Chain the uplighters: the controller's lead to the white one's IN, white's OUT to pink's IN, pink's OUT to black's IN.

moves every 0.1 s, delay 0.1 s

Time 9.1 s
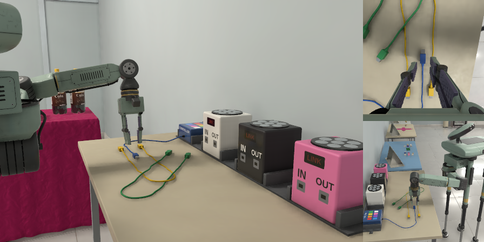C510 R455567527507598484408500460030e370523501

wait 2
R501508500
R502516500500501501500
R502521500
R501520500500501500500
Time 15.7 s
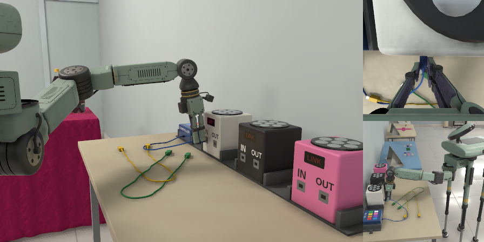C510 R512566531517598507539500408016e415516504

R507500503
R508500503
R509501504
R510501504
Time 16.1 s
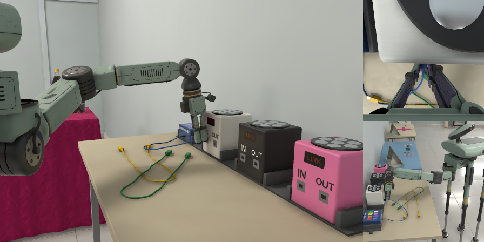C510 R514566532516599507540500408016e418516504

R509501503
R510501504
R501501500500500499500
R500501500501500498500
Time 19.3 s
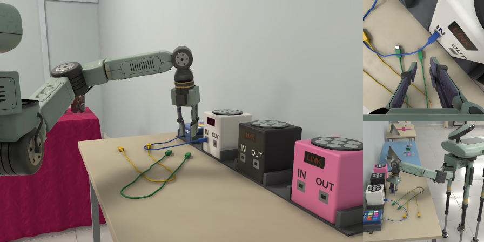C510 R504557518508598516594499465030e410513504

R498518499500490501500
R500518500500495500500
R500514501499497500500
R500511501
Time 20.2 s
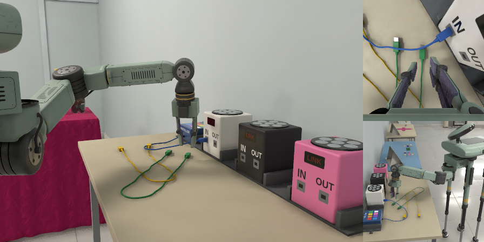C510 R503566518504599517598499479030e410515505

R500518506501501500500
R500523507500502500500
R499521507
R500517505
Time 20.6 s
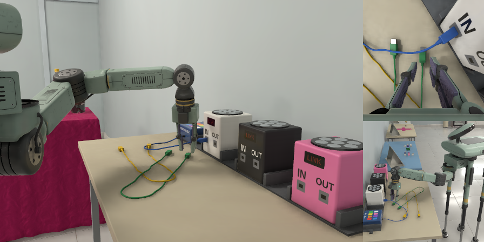C510 R503572520505598517597499477030e410518506

R500513503
R501507501
hold
R500500500
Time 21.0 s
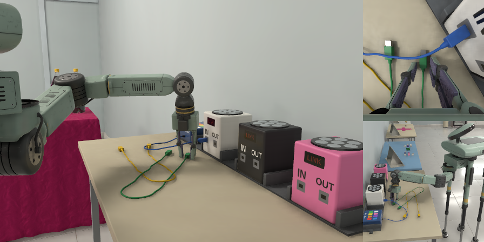C510 R503578521505599517597499477030e410521507

R500500500501500500470
hold
hold
hold
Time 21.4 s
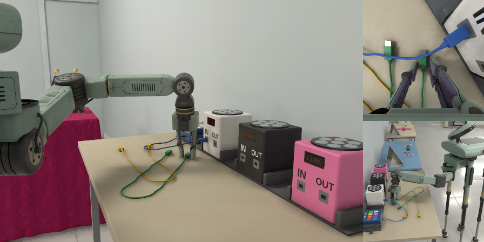C510 R503578521505598517597499477025e410521507

hold
hold
hold
hold
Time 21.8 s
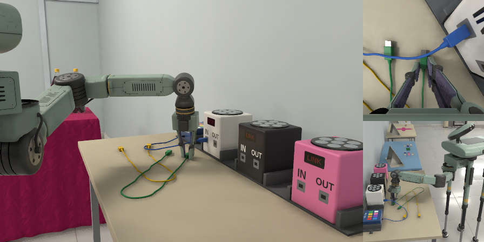C510 R503578521505598517597499477016e410521507

hold
hold
R497493491500503500500
R496486482500507500500
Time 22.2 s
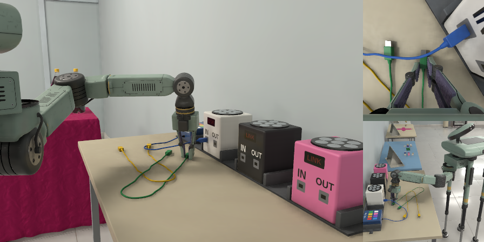C510 R503578521505598517597499477016e410521507

R497481480501515499500
R499482483503524499500
R501484487504530498500
R502486491504531498500
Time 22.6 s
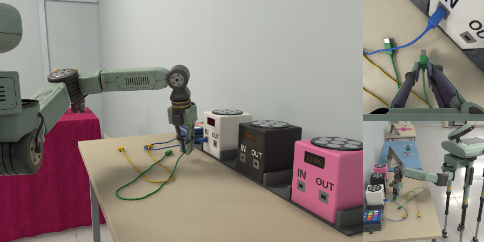C510 R502570513511598519588499452016e406518506

R503488494503529498500
R505491496503526497500
R509494498503524497500
R512497501502520497500
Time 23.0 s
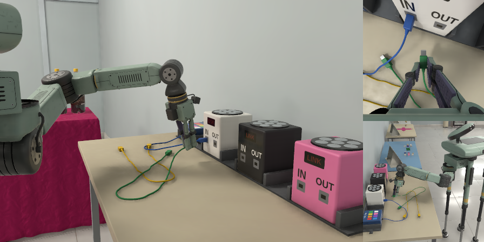C510 R504566511522596517561500420016e401519506

R517501503501516497500
R518503505501512498500
R515504505501508499500
R511503503500505499500
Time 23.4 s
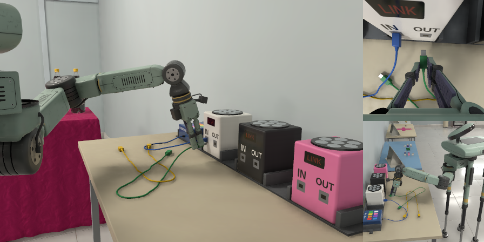C510 R510566512528595513542500409016e404523508

R506502502
hold
hold
hold
R501499500500500501500
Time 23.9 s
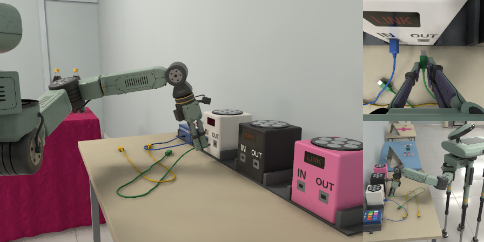C510 R513567513529595512539499408016e406525508

R503499501500500502500
R505499501499500503500
R505499502499500504500
R505499502499500504500
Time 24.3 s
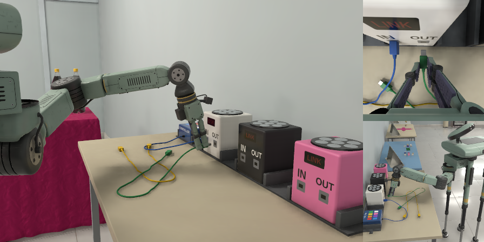C510 R514566513527596511539500408016e408524508

R505499502499500504500
R505499502498500503500
R505499502499500503500
R505499502499500503500
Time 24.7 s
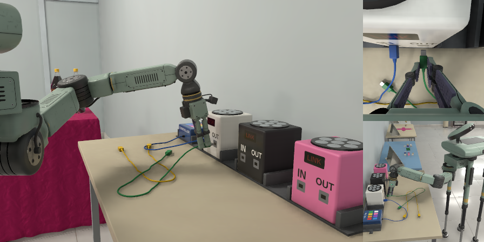C510 R516566514522597509539500408016e414523507

R505499502499500503500
R505500502
R506500502
R505500502
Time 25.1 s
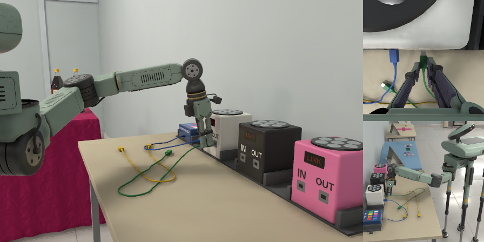C510 R518566515518598507539500408016e418522506

R506500502500500499500
R507500502
R507500502
R508500503
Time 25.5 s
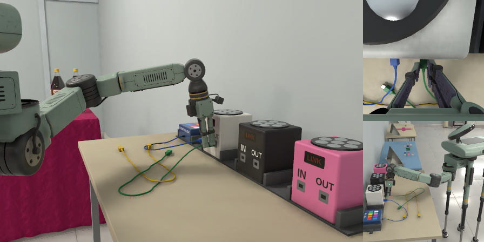C510 R520566516517598507539500408016e421522506

R509500504
R509500503
R509500503
R510500504
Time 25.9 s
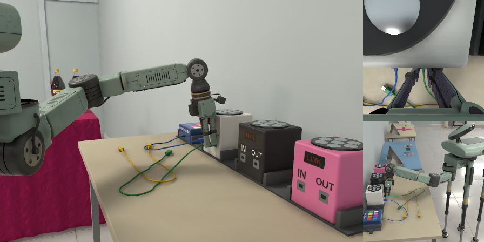C510 R521566516516598507539500408016e423522505

R501501500501500499500
R500501501501500498500
hold
hold
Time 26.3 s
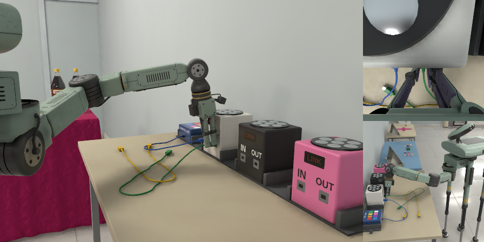C510 R521566516517598507539500408016e422522505

hold
hold
R500500500501499498500
R499500500
R499500500
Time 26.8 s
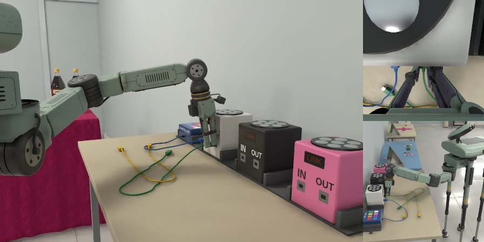C510 R521566516518598508539500408016e422522505

hold
hold
R499500500500500500514
hold
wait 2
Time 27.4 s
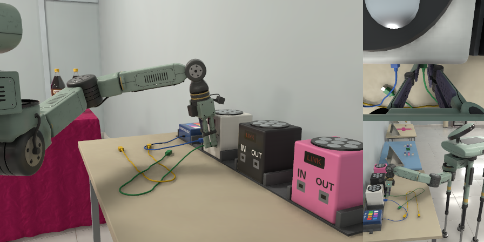C510 R521566516518598508539500408021e421522506

hold
hold
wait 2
R496488498
R490477498500498500500
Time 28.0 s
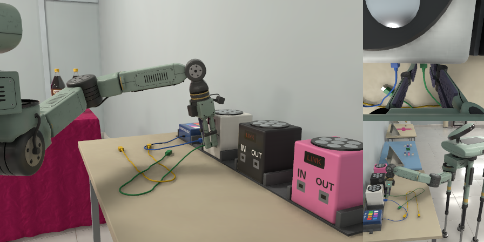C510 R521566516518598508539500408030e421522506

R475477502499487501500
R461486507499475501500
R453494511499469501500
R452499511499467500500
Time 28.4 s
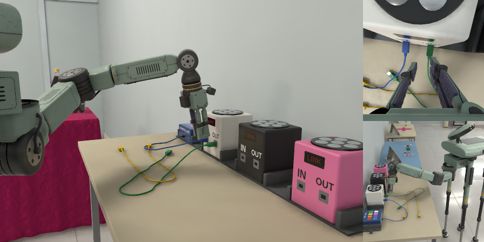C510 R511558517516598511555500417030e413517505

R456501511499469501500
R460502511499471501500
R467505509499475501500
R473510507499479501500
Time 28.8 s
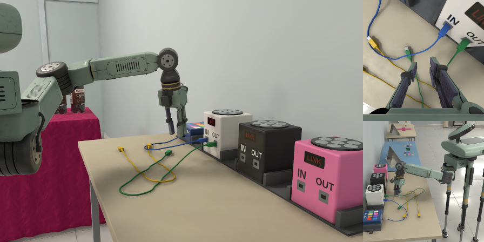C510 R492558522510598516587499450030e397512504

R481516505499485501500
R490519503499491500500
R497516501500496500500
R499511500
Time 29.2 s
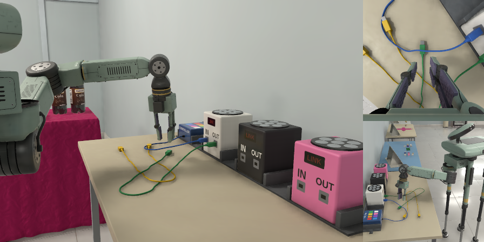C510 R484564524506598517596499471030e391513503

R500506499
R500502500
hold
hold
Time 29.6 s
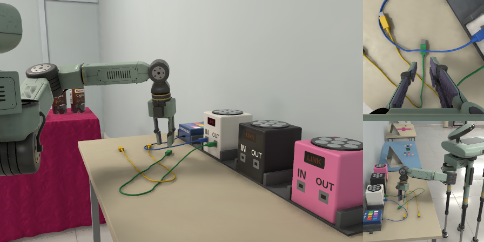C510 R483567524505598517596500473030e390514503

hold
R500509500
R500518501
R501523503
R501522506
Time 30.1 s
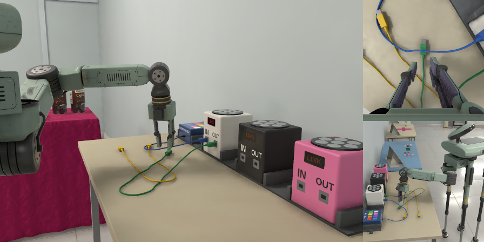C510 R483570524505598517596500472030e390515504

R502516509
R503508512
R504503512
R503502511
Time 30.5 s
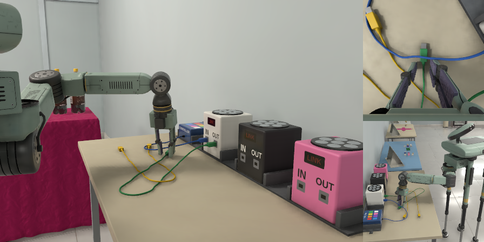C510 R484577528505598517596500472030e391519505

R502502507
hold
hold
R500500500500500500470
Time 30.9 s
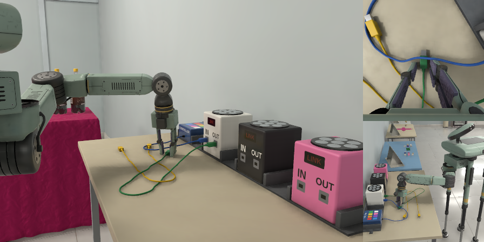C510 R485578531505598517596500472030e393520506

hold
hold
hold
hold
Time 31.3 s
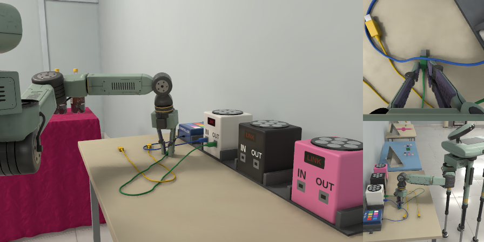C510 R485578531505598517596499472017e393520506

hold
hold
hold
hold
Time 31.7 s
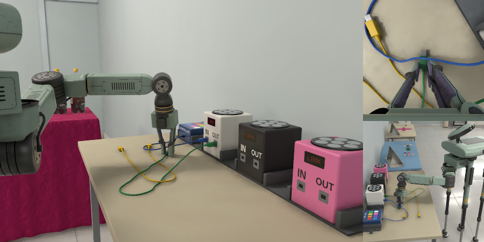C510 R485578531505598517596500472016e393520506

hold
R497497490
R494495479
R492491473500501500500e491495497
R493486472499502501500
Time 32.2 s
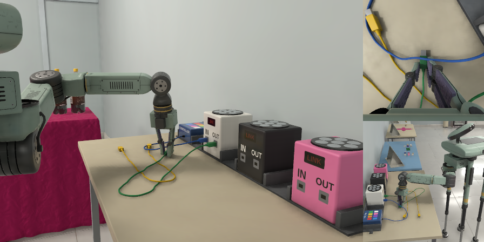C510 R484577527506598517596499472016e391519505

R499472476499507501500
R505457480500512500500
R511449480500516500500
R515452476500517500500
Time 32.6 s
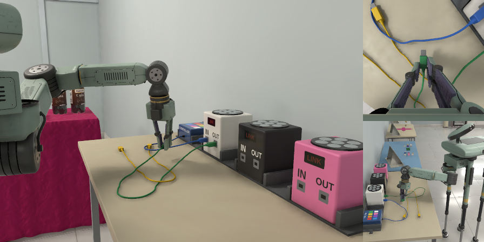C510 R483565516507598517593500463016e389513503

R523459468500520500500
R529467461501522500500e532502504
R533472456502523499500e538506505
R536475452501523498500
